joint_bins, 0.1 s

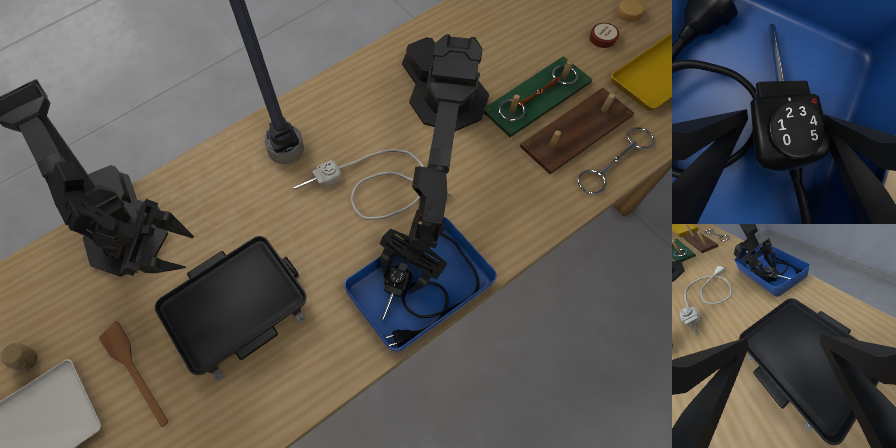R joints 8 -39 137 48 54 110, 297 -311 230, 41 67 -62, 85 -52 0, 66. L joints 37 33 85 20 38 144, 482 95 24, 20 -42 -88, -87 -49 4, 66. Camera 869 -151 1232, -43 13 -89, 42 91 -7

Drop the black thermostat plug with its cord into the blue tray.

128 128 128 128 128 128 255 127 122 128 127 133 128 255
